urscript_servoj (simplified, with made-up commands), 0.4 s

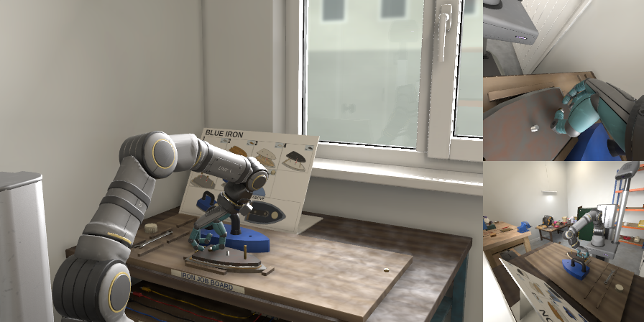R joints -5 37 -22 78 42 93 -134, 479 12 39, 0 0 -100, -37 93 0, 9, tips 15 24 90, 15 55 92, 6 37 62. Torso joints 422. Base. Camera -578 -574 498, 89 42 -19, 42 -91 -1
servoj([-0.0936, 0.6416, -0.3890, 1.3640, 0.7280, 1.6239, -2.3467])
rq_move(227)
set_thumb([0.015, 0.024, 0.090])
set_index([0.015, 0.055, 0.092])
set_middle([0.006, 0.037, 0.062])
set_torso([0.422])
set_base([0.000, 0.000, 0.0000])

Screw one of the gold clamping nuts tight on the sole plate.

servoj([-0.0869, 0.6594, -0.3864, 1.3363, 0.7318, 1.6322, -2.3414])
rq_move(238)
set_index([0.015, 0.046, 0.092])
set_middle([0.006, 0.036, 0.062])
set_base([0.000, 0.000, -0.0004])
